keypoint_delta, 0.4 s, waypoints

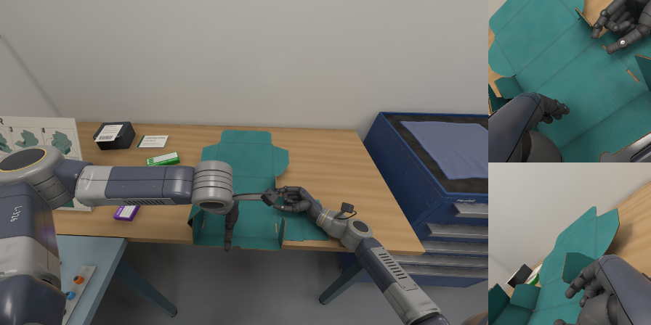R 105 539 378, -99 11 3, 3 -5 100, 17, tips 15 24 124, 15 69 125, 7 43 74, -10 40 67, -21 40 59. L -36 499 260, -3 95 -31, -6 -31 -95, 96, tips 15 12 123, 21 -105 125, 4 -106 125, -13 -107 121, -28 -104 102. Base. Camera 587, 0 70 71, 100 0 0

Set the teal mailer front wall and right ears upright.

R500505500500496496500496505t500499500i500500500m500500500r500500500l500500500 L500565499501505506499498508t500500500i500499500m500499501r500500500l500500500 B500500500
